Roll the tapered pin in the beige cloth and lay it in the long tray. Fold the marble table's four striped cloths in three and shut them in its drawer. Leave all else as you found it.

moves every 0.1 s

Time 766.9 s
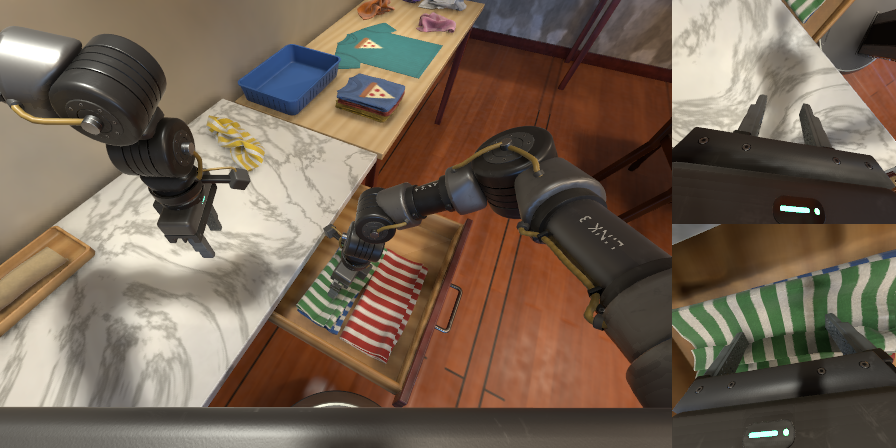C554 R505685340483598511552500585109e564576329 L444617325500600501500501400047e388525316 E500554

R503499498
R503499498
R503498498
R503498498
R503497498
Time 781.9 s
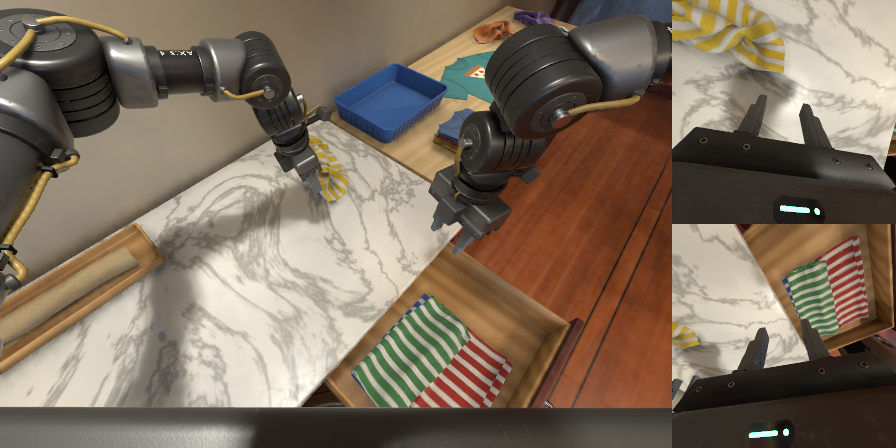C554 R549614326500600500550500413046e605523320 L487631376522597514549502413047e424545332 E500554

L509524527503492493500
L507518521502494495500
L505513514502496497500
L503506507
L500502502
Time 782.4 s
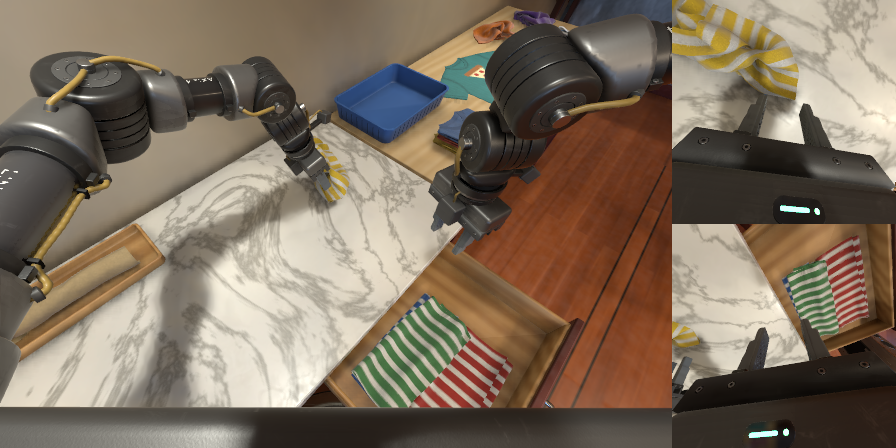C554 R549614325500600500550500413046e605523320 L490640385528594519557500418047e428554332 E500554

hold
hold
L502505501
L504510503500500499500
L505515504
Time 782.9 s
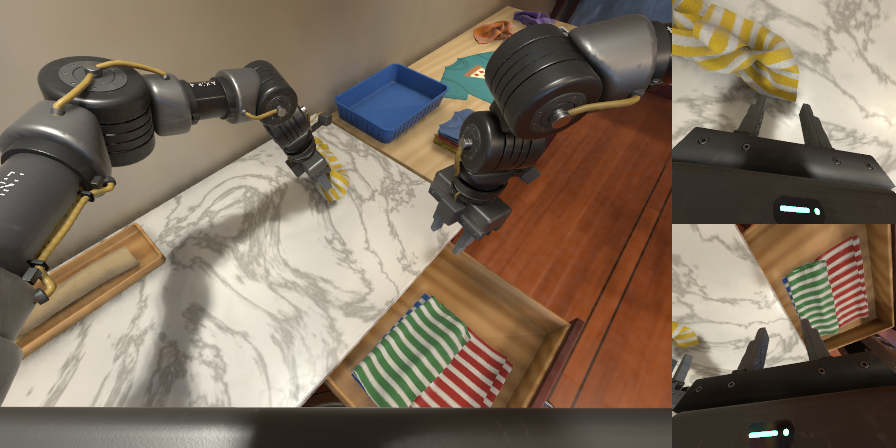C554 R549614326500600500550500413046e605523320 L491642386528594519557500418047e430555332 E500554

L506517505
L507518505e516509499
L507518505
L507517505
L506518504
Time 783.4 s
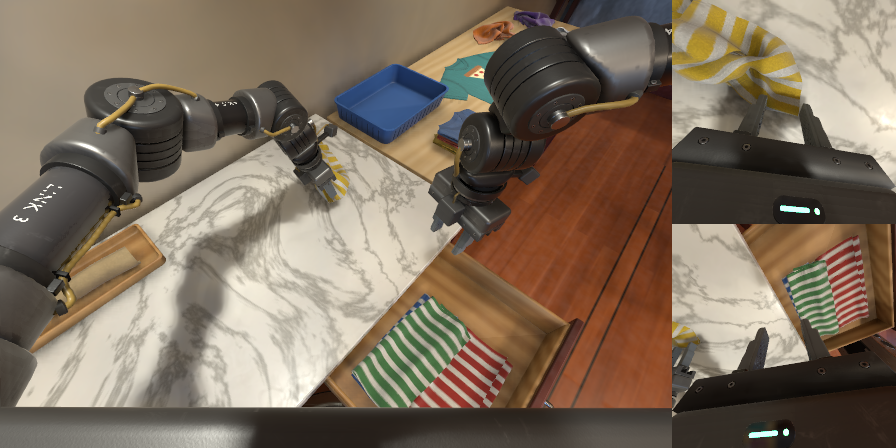C554 R549615326500600500550500413046e605523320 L494652389528594519557499418047e437562331 E500554

L505515505
L504512503
L502506502
L501502501500500500497
hold
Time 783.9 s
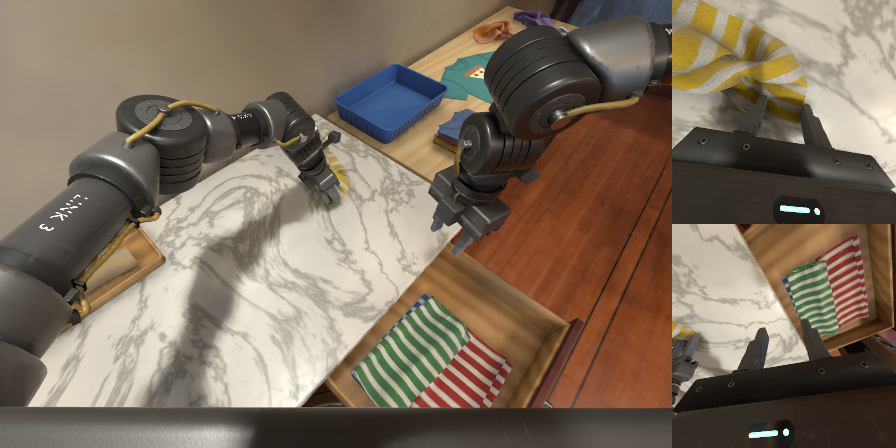C554 R549615325500600500550500413046e605523320 L496657390529594519557500418044e443566330 E500554

hold
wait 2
L500501500
L501502500500500500503
L501502500
L501502500
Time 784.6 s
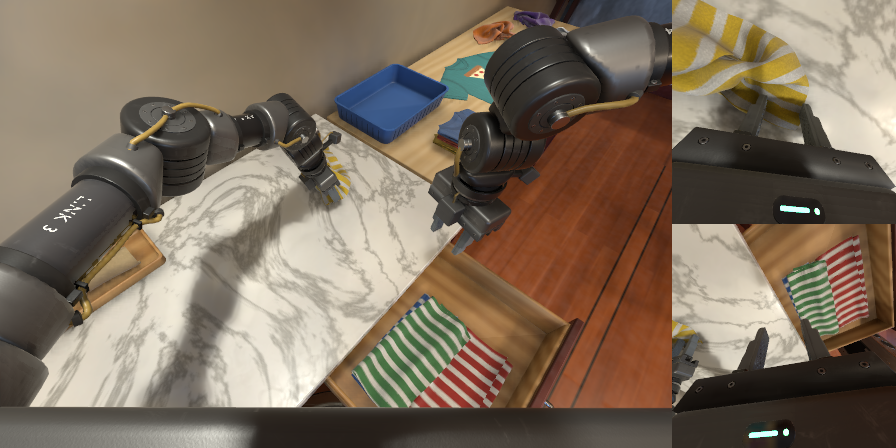C554 R549615325500600500550500413046e605523320 L496658390528594519557499418047e444567330 E500554

L500502500500500500497
hold
L500500500
hold
L501501500
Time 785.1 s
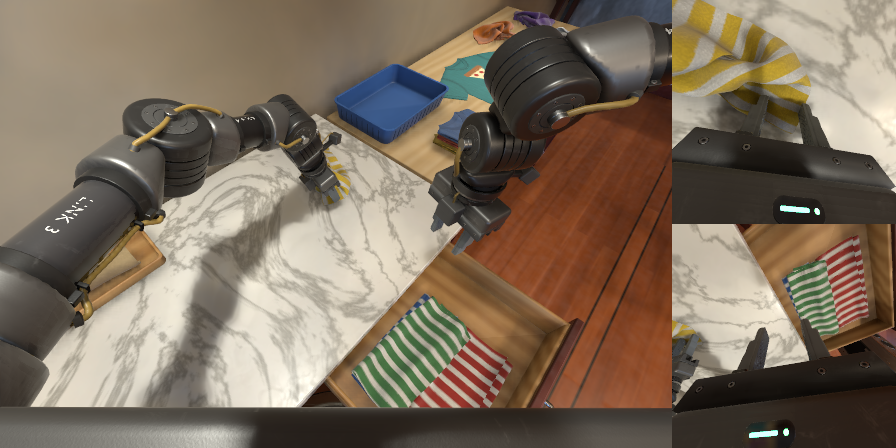C554 R549615326500600500550500413046e605523320 L496658390528594519557499418044e444567330 E500554

hold
hold
L500501500500500500503
hold
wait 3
L500501500500500500496
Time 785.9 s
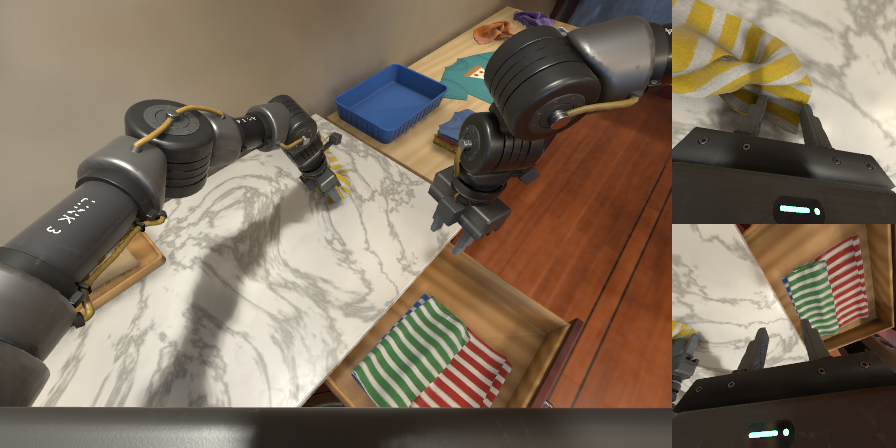C554 R549615326500600500550500413046e605523320 L497658391528594519557499418046e444567330 E500554

L499501501
L499502502500500500492
L499502502
L498501502500500500495
L498502503
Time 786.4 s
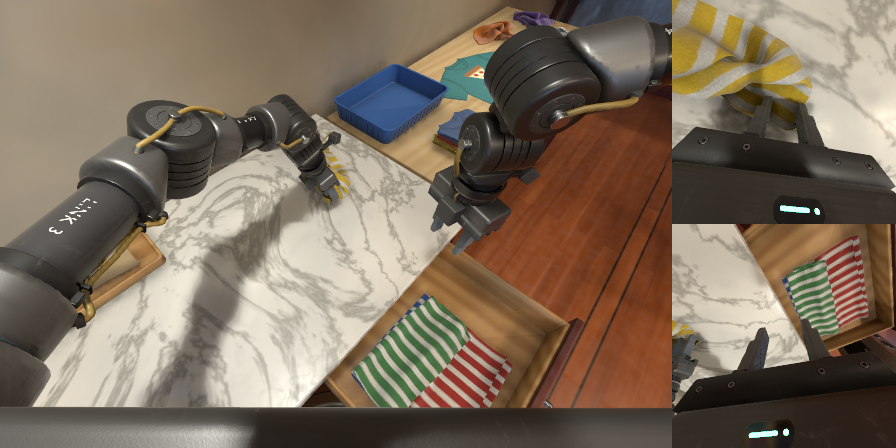C554 R549615326500600500550500413046e605523320 L496658392529594519557499418034e445568330 E500554

L498502503500500500496
L498502502
L498502502500500500496
L498502503
L498502503500499500496
